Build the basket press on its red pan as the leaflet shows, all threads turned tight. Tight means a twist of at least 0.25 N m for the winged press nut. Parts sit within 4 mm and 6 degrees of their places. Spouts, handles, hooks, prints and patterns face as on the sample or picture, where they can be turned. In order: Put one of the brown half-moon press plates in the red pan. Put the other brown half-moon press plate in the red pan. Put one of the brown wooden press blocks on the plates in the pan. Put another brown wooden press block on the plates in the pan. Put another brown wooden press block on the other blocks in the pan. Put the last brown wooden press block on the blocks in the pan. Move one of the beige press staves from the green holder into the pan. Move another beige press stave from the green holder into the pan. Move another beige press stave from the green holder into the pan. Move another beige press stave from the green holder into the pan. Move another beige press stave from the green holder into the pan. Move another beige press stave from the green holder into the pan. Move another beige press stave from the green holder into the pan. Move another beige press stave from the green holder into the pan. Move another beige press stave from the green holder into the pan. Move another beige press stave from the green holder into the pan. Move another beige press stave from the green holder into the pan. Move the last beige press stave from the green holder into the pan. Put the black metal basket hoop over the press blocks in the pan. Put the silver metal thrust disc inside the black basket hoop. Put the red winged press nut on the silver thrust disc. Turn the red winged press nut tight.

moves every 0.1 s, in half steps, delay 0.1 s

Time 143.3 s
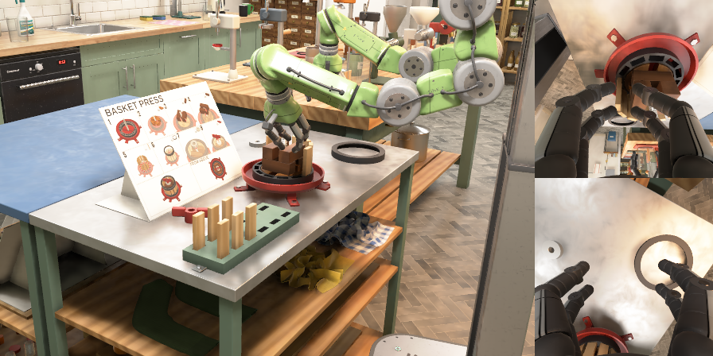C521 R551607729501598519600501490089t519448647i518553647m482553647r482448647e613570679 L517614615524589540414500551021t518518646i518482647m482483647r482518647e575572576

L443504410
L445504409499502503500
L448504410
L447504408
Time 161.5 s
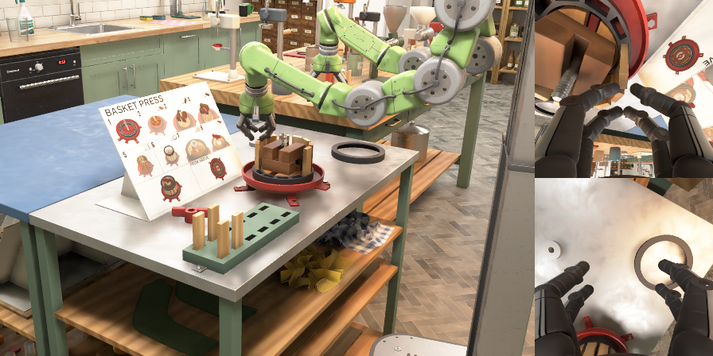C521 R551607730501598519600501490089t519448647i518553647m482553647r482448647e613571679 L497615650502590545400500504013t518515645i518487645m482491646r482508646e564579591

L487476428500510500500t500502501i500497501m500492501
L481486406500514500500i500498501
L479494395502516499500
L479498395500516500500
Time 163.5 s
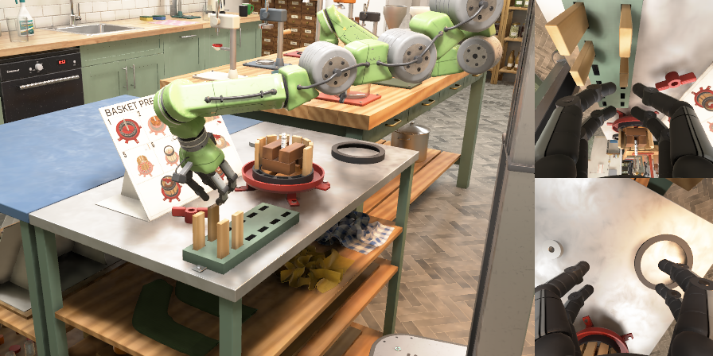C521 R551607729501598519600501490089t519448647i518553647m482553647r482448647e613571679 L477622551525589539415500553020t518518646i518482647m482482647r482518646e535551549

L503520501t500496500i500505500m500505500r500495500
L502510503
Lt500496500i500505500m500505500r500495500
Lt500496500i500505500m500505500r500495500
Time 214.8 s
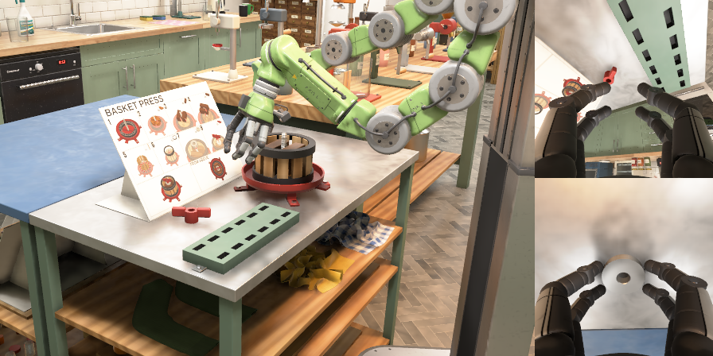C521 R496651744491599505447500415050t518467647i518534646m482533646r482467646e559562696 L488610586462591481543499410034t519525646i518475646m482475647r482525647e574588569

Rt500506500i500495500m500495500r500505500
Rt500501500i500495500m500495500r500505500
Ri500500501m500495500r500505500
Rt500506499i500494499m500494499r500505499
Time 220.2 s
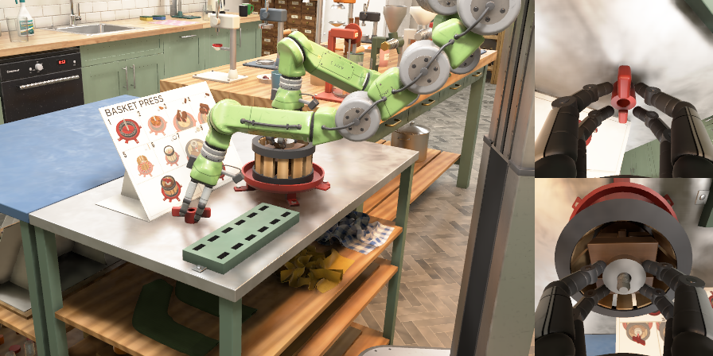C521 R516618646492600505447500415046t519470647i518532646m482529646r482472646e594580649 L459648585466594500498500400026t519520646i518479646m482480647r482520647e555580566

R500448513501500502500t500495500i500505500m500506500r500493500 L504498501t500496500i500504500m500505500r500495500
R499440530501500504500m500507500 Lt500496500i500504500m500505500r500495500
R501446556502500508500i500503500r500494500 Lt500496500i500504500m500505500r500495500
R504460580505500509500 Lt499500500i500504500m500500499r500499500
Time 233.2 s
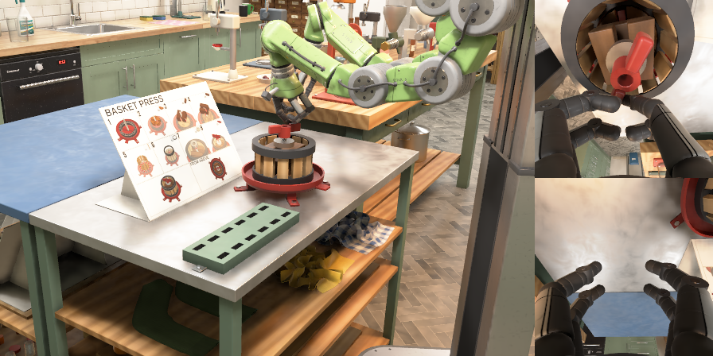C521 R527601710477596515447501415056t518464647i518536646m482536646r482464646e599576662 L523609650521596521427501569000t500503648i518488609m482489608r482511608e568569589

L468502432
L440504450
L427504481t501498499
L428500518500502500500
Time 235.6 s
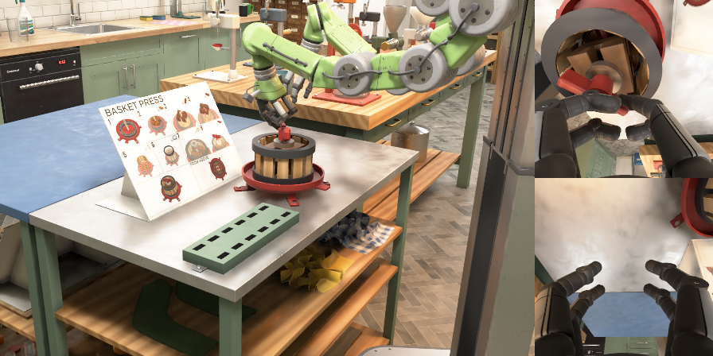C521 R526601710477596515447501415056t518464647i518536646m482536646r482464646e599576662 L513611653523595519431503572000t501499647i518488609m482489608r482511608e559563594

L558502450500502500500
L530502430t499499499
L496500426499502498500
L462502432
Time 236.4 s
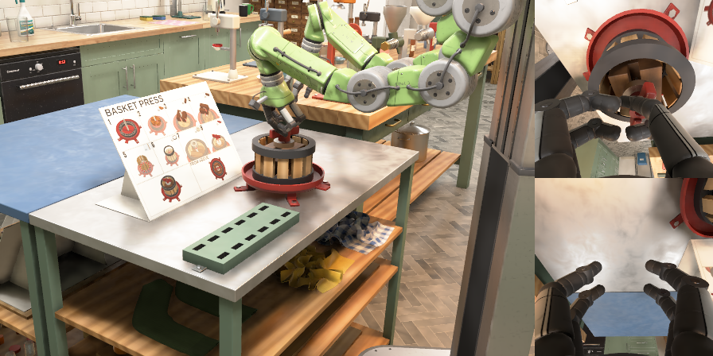C521 R526601710477596515447501415056t518464647i518536646m482536646r482464646e598576662 L512612637524595519432503573000t499500646i518488609m482489608r482511608e559566586

L484498570
L520498571501500502500
L541498556t500501501
L546498532t500501501
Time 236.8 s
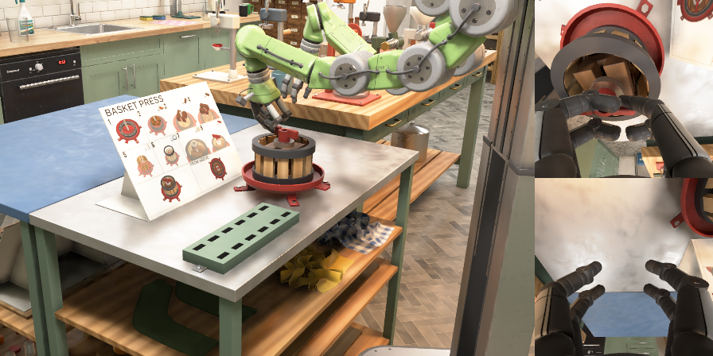C521 R526601710477596515447501415056t518464647i518536646m482536646r482464646e599576662 L510612652524595518433503574000t501500646i518488609m482489608r482511608e557561594

L535498510t500501501
L516498499
Lt499500500
L504500499
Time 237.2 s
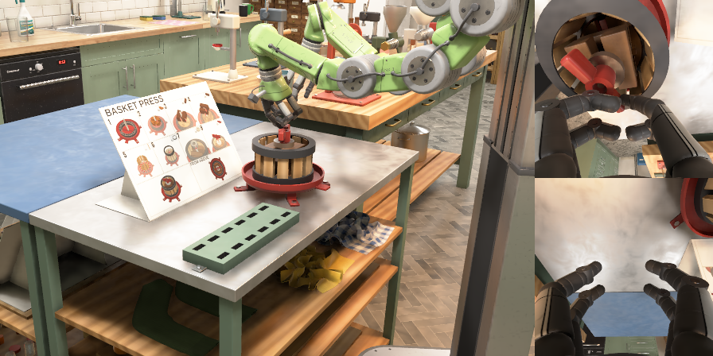C521 R527601710477596515447501415056t518464647i518536646m482536646r482464646e599576662 L515612654523595519433502574000t501501648i518488609m482489608r482511608e560564594

L504500499500502500500
L506498498t499499499
hold
hold
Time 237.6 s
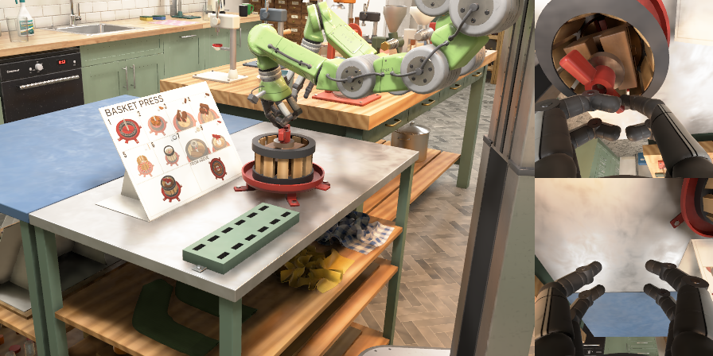C521 R526601710477596515447501415056t518464647i518536646m482536646r482464646e599576662 L515612654524595518433502575000t501501647i518488609m482489608r482511608e560564594

L506498498t498498499
L510500499
L514500498
L516498497t499496498
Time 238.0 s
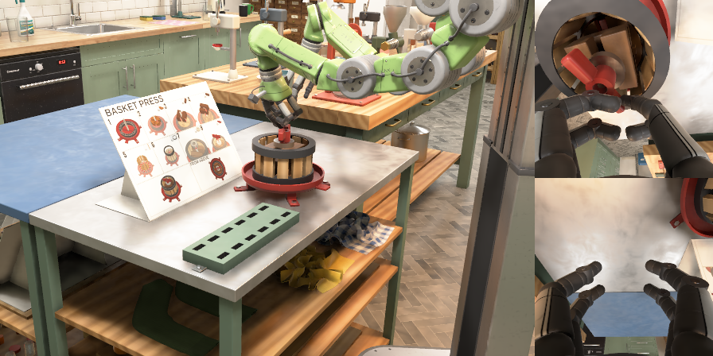C521 R526601710477596515447501415056t518464647i518536646m482536646r482464646e599576662 L515612654523595518433502575000t500501647i518488609m482489608r482511608e560564594

L518498498t499495498
L518498497t499497498
L520498496t499495497
L522500495t499497497
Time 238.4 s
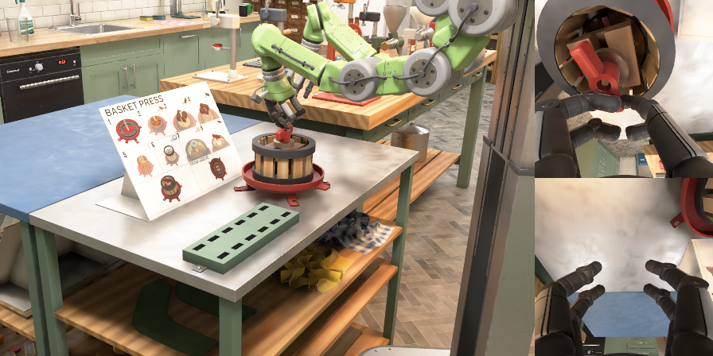C521 R526601710477596515447501415056t518464647i518536646m482536646r482464646e599576662 L517612654523596518433502574000t500503648i518488609m482489608r482511608e562566594

L522500495
L523500493t498496498
L523500493t498497498
L523500493t497498498
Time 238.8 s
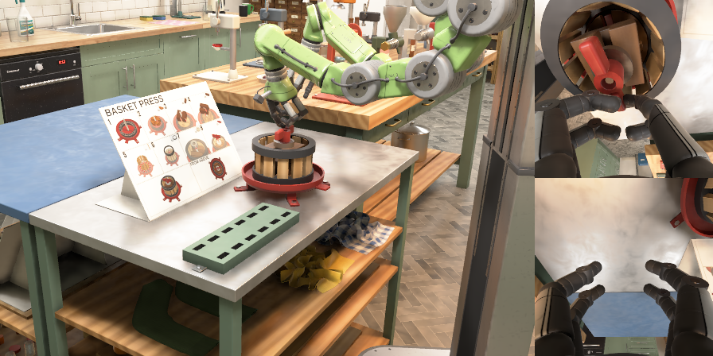C521 R526601710477596515447501415056t518464647i518536646m482536646r482464646e599576662 L519612653523596518433501574002t501506648i518488609m482489608r482511608e563567593

L523500493
hold
hold
L516502499t496492496
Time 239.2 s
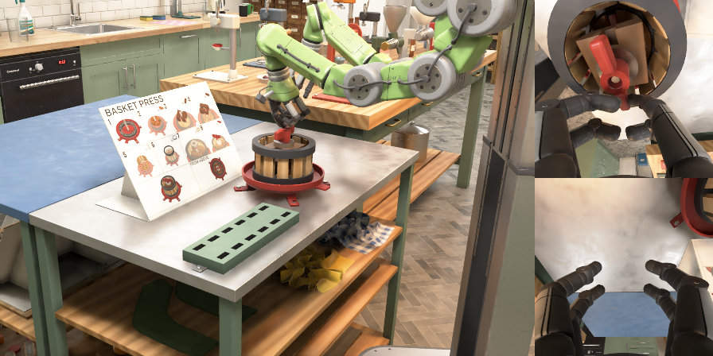C521 R526601710477596515447501415056t518464647i518536646m482536646r482464646e599576662 L520611652522596519433501574008t501512649i518488609m482489608r482511608e565568592

Lt496491496
L511502501t496490496
L500502506
L492494509t497490496
L492482507
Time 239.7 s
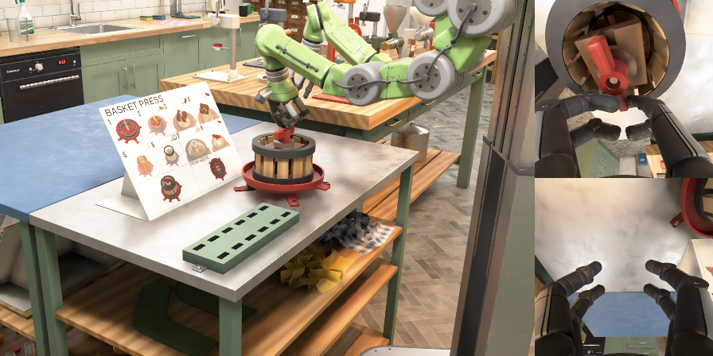C521 R526601710477596515447501415056t518464647i518536646m482536646r482464646e599576662 L519612653523596518433502574003t499507647i518488609m482489608r482511608e563566593

L489474504
L486468502
L484466495501500502500t499499500
L483466480499500504500t500500501
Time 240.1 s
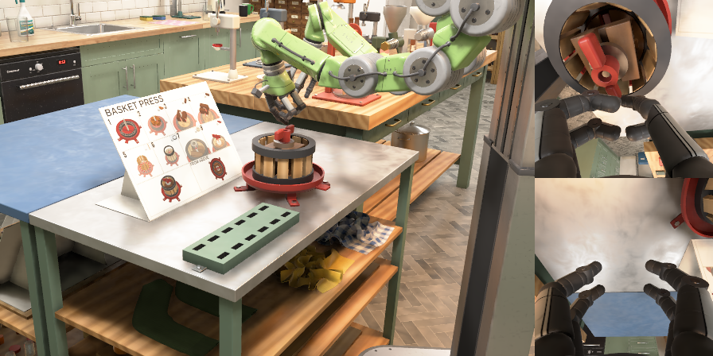C521 R527601710477596515447501415056t518464647i518536646m482536646r482464646e599576662 L516606655524595518433502575000t499501646i518488609m482489608r482511608e560561595

L484470457499500509500
L488478428497500516500t501501501
Re498502501 L492486408495500518500e532512448
L493490397496498520500t501499500
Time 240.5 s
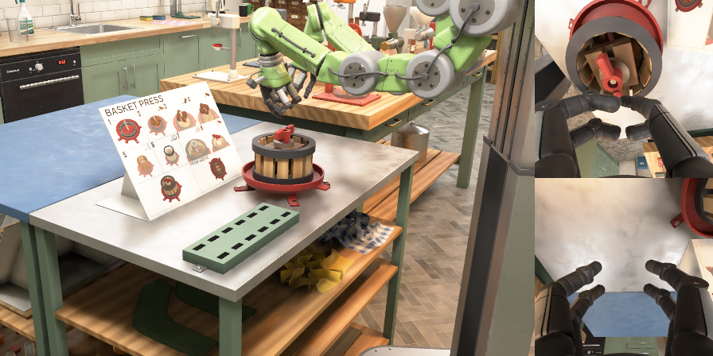C521 R526601710477596515447501415056t518464647i518536646m482536646r482464646e599576662 L513601646517597517433498574000t499501647i518488609m482489608r482511608e562562590

L494496393494498521500t500499500
L495502390493500519500
L496500392493500519500
L496502394494498521500
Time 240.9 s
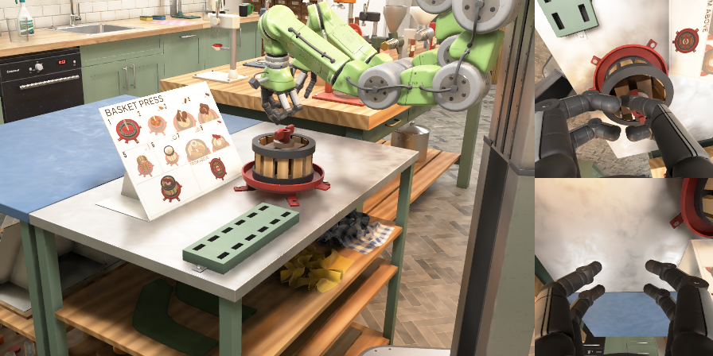C521 R527601710477596515447501415056t518464647i518536646m482536646r482464646e598576662 L510600621500599514434490574000t500500647i518488609m482489608r482511608e573568574

L496502394494498521500
L498502392494498521500
L498504394493496519500
L497504396493496519500
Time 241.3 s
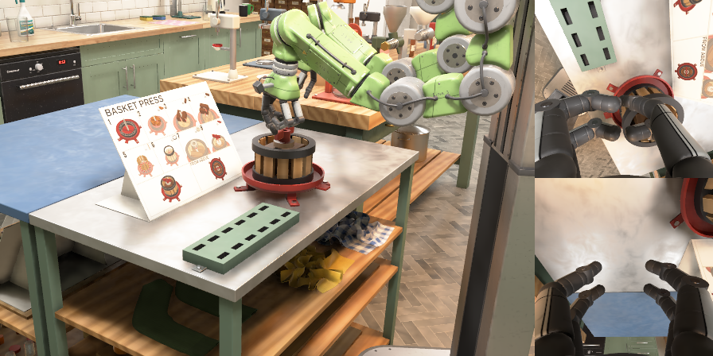C521 R527601710477596515447501415056t518464647i518536646m482536646r482464646e598576662 L509600599485598511434482573000t500500647i518488609m482489608r482511608e583574564

L497502411495498516500
L498502434495498512500
L500502460498498507500
hold
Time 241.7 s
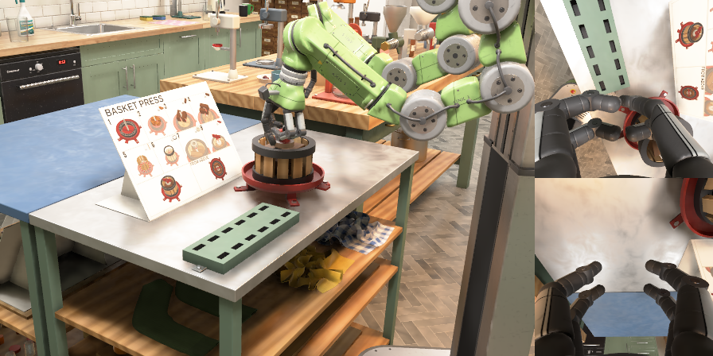C521 R527601710477596515447501415056t518464647i518536646m482536646r482464646e598576662 L508601583475596508435477573000t500500647i518488609m482489608r482511608e589577559

L501500496
L502500499498500501500
hold
Lt501504502i500500504m500499504r500501504
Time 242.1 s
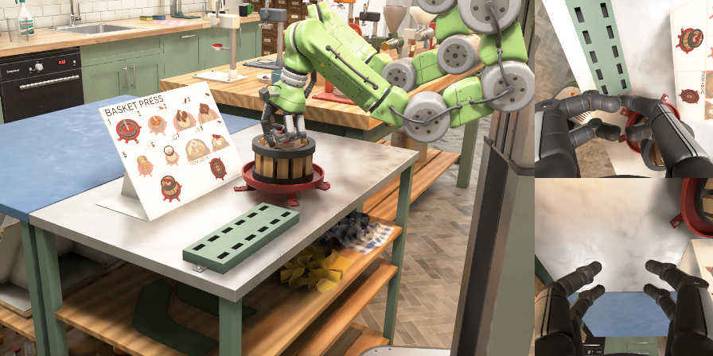C521 R526601710477596515447501415056t518464647i518536646m482536646r482464646e598576662 L508601581473596507435477572000t500500647i518488609m482489608r482511608e590578558

L501498497t505520506i500491521m500491521r500510521
Lt509545507i500467537m500467537r500534537
Lt513556502i500450533m500450533r500550533
Lt513551495i500448517m500448517r500552517
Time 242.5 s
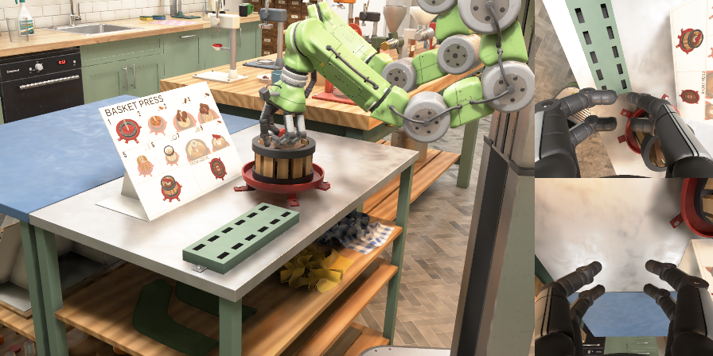C521 R527601710477596515447501415056t518464647i518536646m482536646r482464646e598576662 L508601581473596507435477572045t506531654i518470639m482470638r482530638e590578558

hold
Lt505517494i500485498
Lt502507497i500495499m500495499r500505499
Li500498499
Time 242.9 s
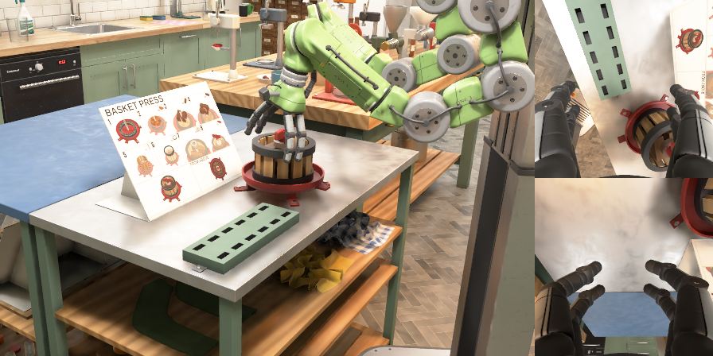C521 R527601710477596515447501415056t518464647i518536646m482536646r482464646e598576662 L508601581473596507435477572126t518572647i518427647m482427647r482573647e590578558

hold
hold
hold
hold
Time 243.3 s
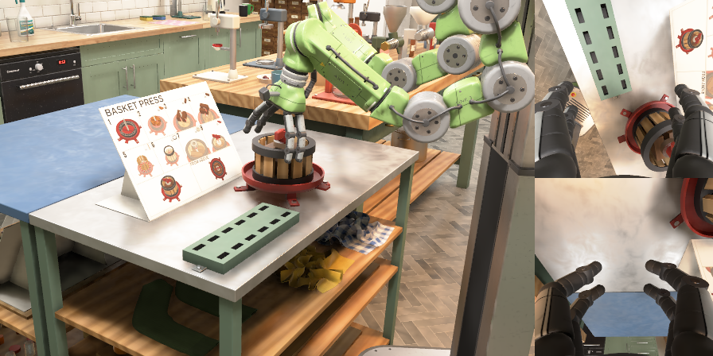C521 R527601710477596515447501415056t518464647i518536646m482536646r482464646e598576662 L508601581473596507435477572126t518574646i518426647m482426647r482574647e590578558

hold
hold
hold
hold
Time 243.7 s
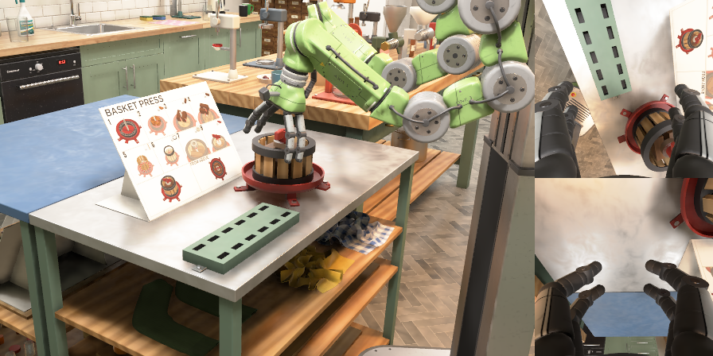C521 R527601710477596515447501415056t518464647i518536646m482536646r482464646e598576662 L508601581473596507435477572126t518574646i518426646m482426647r482574647e590578558

done
